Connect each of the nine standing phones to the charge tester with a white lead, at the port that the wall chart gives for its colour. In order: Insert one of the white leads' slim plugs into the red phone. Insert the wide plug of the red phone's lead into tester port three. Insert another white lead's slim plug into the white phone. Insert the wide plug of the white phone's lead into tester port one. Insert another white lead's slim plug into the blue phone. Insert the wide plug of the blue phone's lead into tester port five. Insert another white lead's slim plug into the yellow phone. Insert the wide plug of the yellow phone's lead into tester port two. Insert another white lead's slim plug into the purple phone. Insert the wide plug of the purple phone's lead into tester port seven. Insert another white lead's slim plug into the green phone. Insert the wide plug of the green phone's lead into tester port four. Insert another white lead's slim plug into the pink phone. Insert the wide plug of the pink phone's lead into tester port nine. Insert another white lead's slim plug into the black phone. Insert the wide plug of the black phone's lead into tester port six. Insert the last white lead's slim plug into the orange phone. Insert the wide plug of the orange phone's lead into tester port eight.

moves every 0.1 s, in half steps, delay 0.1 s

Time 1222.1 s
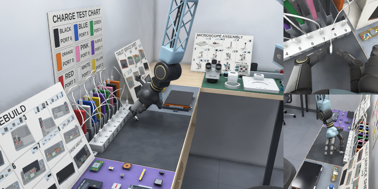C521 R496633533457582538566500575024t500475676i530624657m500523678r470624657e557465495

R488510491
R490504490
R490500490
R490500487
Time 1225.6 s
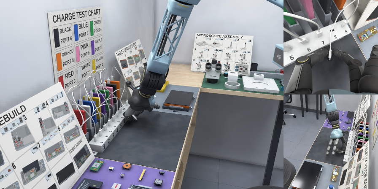C521 R492637535472581552573482566017t500479675i530624657m500519678r470624657e554477474

Rt500504500
Rt500504500m500496500
Rt500504500m500496500
Rt500504500m500496500
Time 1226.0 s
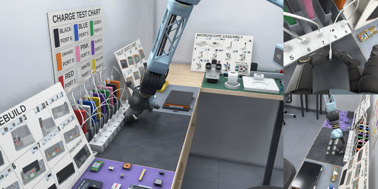C521 R492637535472581552573482566009t500483675i530624657m500515678r470624657e554477474

Rt500504500m500496500
Rt500501500m500498500
Rt500503498i500497502m500493497r500497503
Rt500506497i500493506m500488495r500493506
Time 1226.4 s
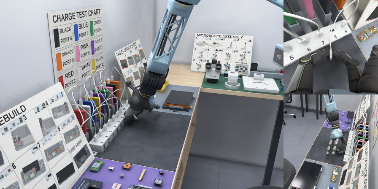C521 R492637535472581552573482566005t500485676i530624657m500514678r470624657e554477474

Rt500507497i500493506m500487494
Rt500508497i500492506r500492506
Ri500492506r500492506
Ri500492506r500492506
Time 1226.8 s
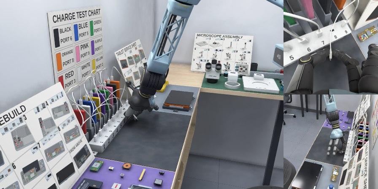C521 R492637535472581552573482566003t500486675i530615664m500512677r470616664e554477474

Ri500492505r500492505
Ri500492505r500492505
Ri500492505r500492505
Ri500492504r500492505
